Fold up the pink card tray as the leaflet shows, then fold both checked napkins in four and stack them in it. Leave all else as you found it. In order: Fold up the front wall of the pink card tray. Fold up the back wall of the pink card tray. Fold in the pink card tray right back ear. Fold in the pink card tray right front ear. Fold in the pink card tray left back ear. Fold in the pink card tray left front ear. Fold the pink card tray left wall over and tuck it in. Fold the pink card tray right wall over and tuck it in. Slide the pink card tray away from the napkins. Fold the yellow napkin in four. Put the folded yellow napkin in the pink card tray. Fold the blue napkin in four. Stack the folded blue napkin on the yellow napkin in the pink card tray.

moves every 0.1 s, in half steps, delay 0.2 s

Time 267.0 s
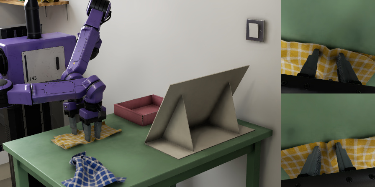C516 R448670673492599510422500437035e370616654 L434670691508599489578500563035e456551742

R500508500501500502490
R499508498500500500494 L500506500500500500492
hold
R499508498500500500490
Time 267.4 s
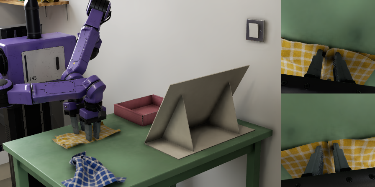C516 R448670673491599510422500437025e370616654 L434670691508599489578500563020e456551742

hold
R500506500501500502508
hold
R500506500503500501490 L502506499500500500492
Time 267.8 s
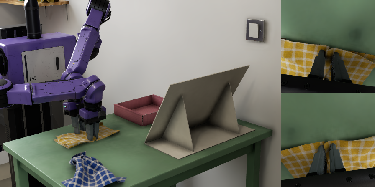C516 R448670672492599510422500437016e370616654 L434670691509599489578500563019e455550742

R500508500503500501490
hold
R500508500500500500500
R500508500500500500494 L502506499502500499494
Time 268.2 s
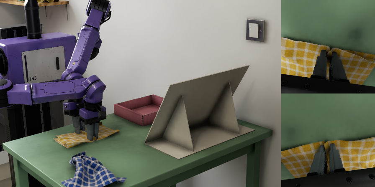C516 R448670673492599511422500437012e370616654 L434670690509599489578500563013e455550742

R499508498500500500494 L500506500502500499494
R499508498 L500506500500500500494
L500506500500500500494
L502506499500500500495
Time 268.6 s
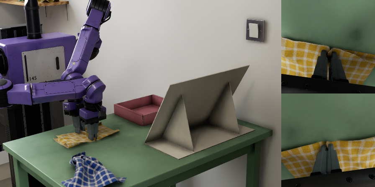C516 R448670673492599511422500437004e370616654 L434670690509599490578500563011e455551742

hold
hold
hold
hold
R499510498
hold
R499508498
L502508499
hold
L502506499
R499510498
hold
hold
R499508498
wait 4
R499510498
hold
R499508498 L502508499
hold
L502506499
R499510498
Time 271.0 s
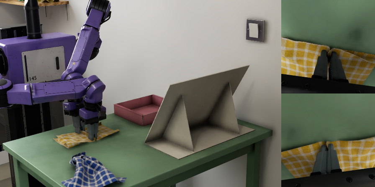C516 R448670673492599511422500437004e370615654 L434670690508599489578500563011e455551742

hold
hold
R499508498
hold
hold
L502508499
R499510498
L502506499
R499508498
hold
hold
R499510498
hold
hold
R499508498
hold
L502508499
hold
R499510498 L502506499
hold
hold
R499508498
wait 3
R499506498 L502504499
R499500498501500502500 L502498499
R499486498 L500484500
R500468500501500502500 L500468500
R500454500 L500454500
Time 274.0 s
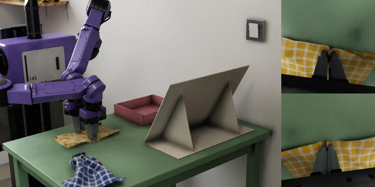C516 R448670672491599511422500437004e370615654 L434670690509599490578500563010e455550743

R501446502501500502500 L498448501
R502440499e504468499 L500440500500502500500
R503432497501502502500e506464500 L501434497
R503428495500504500500e504460499 L503428497500504500500
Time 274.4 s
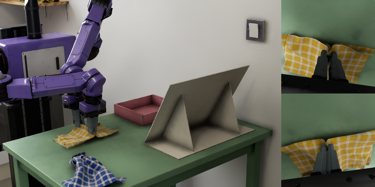C516 R448661672491599511422500437004e371609653 L434661690509599489578500563010e457546748

R501426496500504500500e502454499 L503426497500504500500e522484541
R503426495500504500500e503454501 L505424496500506500500e522486541
R503428491500508500500e503454503 L508428493502508499500e523490537
R508434479500516500500e503458503 L518436484502516499500e528500527
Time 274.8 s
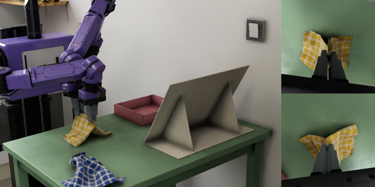C516 R449648671491599511421500439004e371601653 L435647690508599489580500560010e461543756

R510444465500526500500 L527446474500526500500e535510518
R512454454501534502500 L537454465500534500500e544518511
R514458447501538502500 L544458460500538500500e546524506
R516460446498540501500 L546460460500540500500e544526500
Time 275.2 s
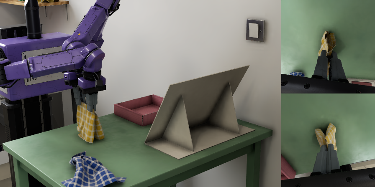C516 R450637666493599513413500451004e371594654 L439637686507599488587500549010e467544760

R516462446498540501500 L546462460500540500500e539528497
R515466449500542500500 L545466458499540498500e535530492
R515470449500542500500 L544470456499540498500
R513476449499542498500 L544474454499542498500
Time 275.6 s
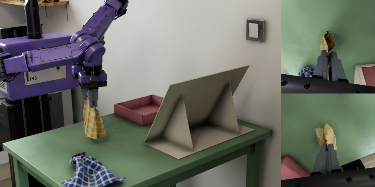C516 R453630657495599514404499474004e373589656 L447630679503599487597500526011e474549760

R513478449497540499500 L546478453500540500500
R513480451498540501500 L544480454500540500500
R513482456498536501500 L543482458500536500500
R510486467500528500500 L532488468500528500500
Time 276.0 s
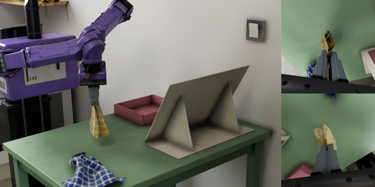C516 R455626648499599514400499499004e375586658 L455626670500599487600500501011e479555757

R506490481500518500500 L519492481499518498500
R501496491 L508496491
R499498496
L500500500498500501500
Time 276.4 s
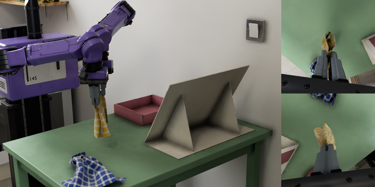C516 R457624643500599515401499512004e378585660 L459624666499599487599500487011e480557754

hold
hold
hold
hold
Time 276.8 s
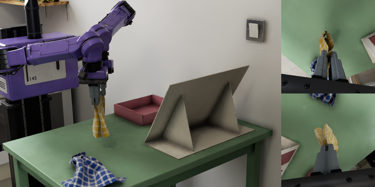C516 R457624643500599514401499512004e378585660 L460624666498599486599500487011e480558754

hold
hold
hold
hold
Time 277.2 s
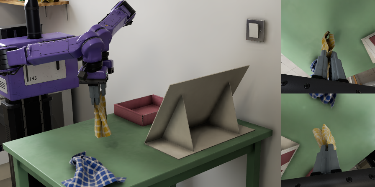C516 R457624643501599514401499512004e378585660 L459624666498599486599500487011e480558754

hold
hold
hold
hold
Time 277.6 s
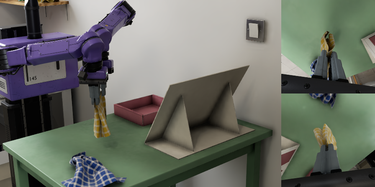C516 R457624643501599514401499512004e377585660 L459624666498599486599500487011e480558754

hold
hold
hold
hold
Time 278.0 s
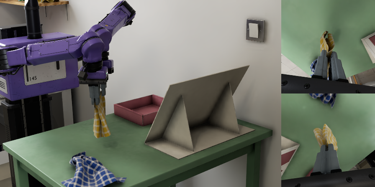C516 R457624643501599514401499512004e377585660 L459624666498599486599500487011e480558754

hold
hold
hold
B500500503
B500500511
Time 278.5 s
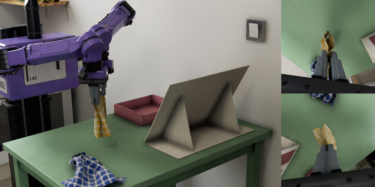C516 R457624643501599514401499512004e377585660 L459624666498599486599500487011e480558754

B500500522
R503500503 B500500534
L503500503 B500500544
B500500553
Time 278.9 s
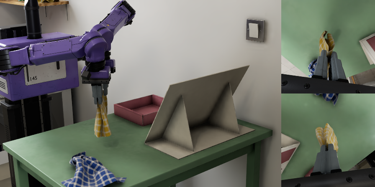C516 R462624647500599514400499508004e384585660 L464624670499599486600500492011e481558761

L501498504 B500500561
R501498502 B500500568
L501498504 B500500573
B500500576
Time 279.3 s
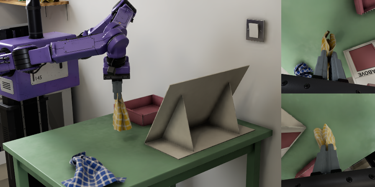C516 R481624663498599514400499491004e403585664 L479624686501599486600500508011e480557780

R501500502 L501500502 B500500578
B500500579
B500500579
B500500577
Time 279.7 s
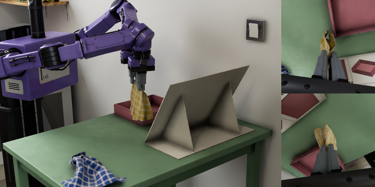C516 R502624691494599513405499469004e426585674 L495624713504599487595500531011e474558805

B500500572
B500500566
B500500559
B500500551
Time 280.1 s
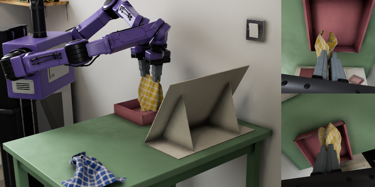C516 R516624722491599511414499448004e445585687 L504624741507599488586500551010e464558825

L499500498 B500500541
R499500496 B500500531
L499500496 B500500521
B500500510
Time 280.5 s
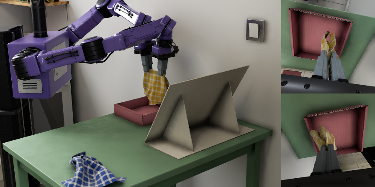C516 R521624743490599510423499437004e455585697 L506624760509599489577500563010e455558837

R499498496 L499500496
hold
hold
R500500500
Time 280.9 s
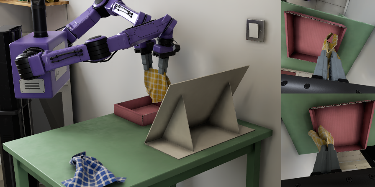C516 R521624746490599510425499434004e456585698 L506624763509599490576500565010e454558838

L500498500
hold
hold
hold
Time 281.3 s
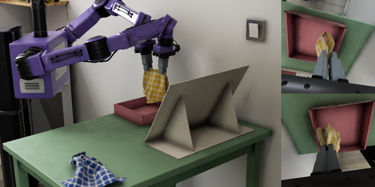C516 R521624746490599510424499434004e456585698 L506624763509599489576500565010e454557838

hold
hold
hold
hold
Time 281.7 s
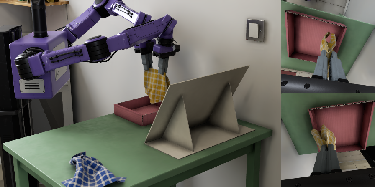C516 R521624746490599510424499435004e456585698 L506624763509599489576500565010e454557837

hold
hold
hold
hold
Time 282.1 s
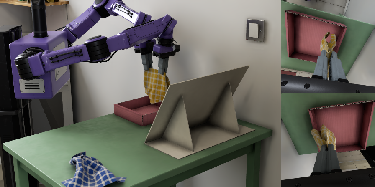C516 R521624746490599510424499434004e456585698 L506624763509599489576500565010e454557837

hold
hold
R502502499 L502502499
R506506498500502500500 L506506500500502500500
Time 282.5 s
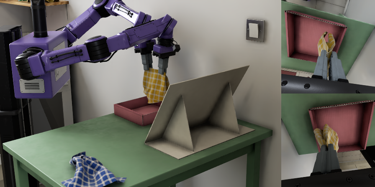C516 R521624746490599510424499434004e456585698 L506624763509599489576500565010e454557837

R511512494500506500500 L516514499500506500500
R516520492501510497500 L525522498500510500500
R519528494501510497500 L527530497500510500500
R517534494503508497500 L525536498501508497500
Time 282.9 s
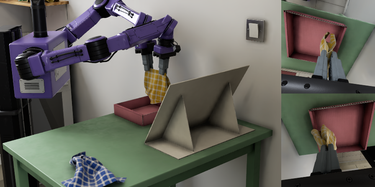C516 R523625745490599510423499436004e456586698 L508625763509599489577500564010e456559837

R512542498503506497500 L516544499
R508548497503504495500 L508550499503502495500
R502552499504502494500 L503552501504502494500
R499550498504500494500 L498552501504500494500e509514497
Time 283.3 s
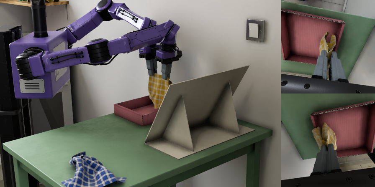C516 R525632745492599512420501440004e457589697 L512632763509599490580499560010e458563835

R492546494504500494500 L492546494504500494500
R484540489504500494500e493524448 L483540487504500494500
R475534481504500492500 L475534481504500494500
R469530477504500494500 L469530477504500494500
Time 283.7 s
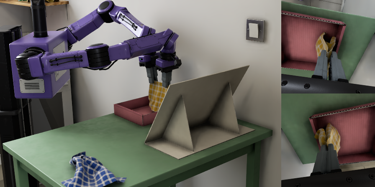C516 R525641744496599514420505440004e456593690 L511641762513599492580495560010e460564833

R468530475504500494500 L467530477504500494500
R467532477504500494500 L467532477504500494500
R467534477504500494500 L467534477504500494500
R467536477504500494500 L469534477503500495500
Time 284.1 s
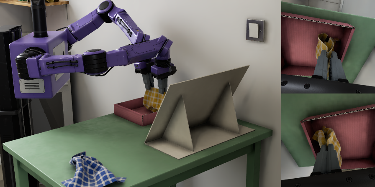C516 R520647740500599517420510441004e453596678 L506647758516599495580490560010e459563829

R468536475505498496500 L467536477503500495500
R468538475505498496500e476526453 L469536477503500495500e501502470
R469536477503500497500e475526456 L467538477504500494500e500504468
R470536478503500497500 L469536477504500494500
